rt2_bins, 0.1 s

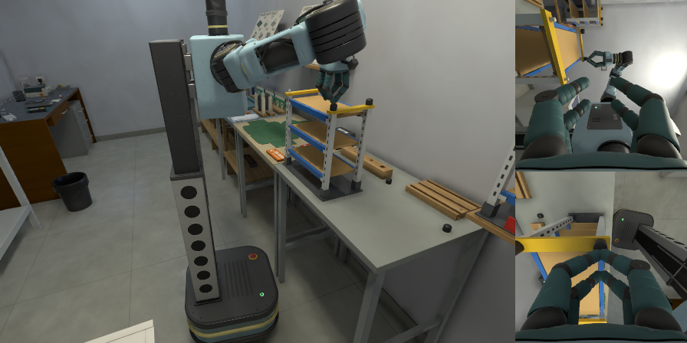R 373 -154 1149, -1 8 -100, -98 -18 -1, 0, tips 18 -5 129, 19 4 130, -19 4 131, -19 -5 131. L 330 255 1221, 17 -99 -1, -3 -2 100, 31, tips 19 23 131, 19 -23 131, -19 -23 131, -19 23 130. Base. Camera -7 -956 1350, 15 87 -47, 98 -19 -3

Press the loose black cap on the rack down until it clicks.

0 128 128 129 128 128 128 255 128 114 137 128 147 144 128 147 145 128 109 145 128 128 128 128 128 128 186 128 128 128 128 128 128 128 128 128 128 128 128 128 128 128
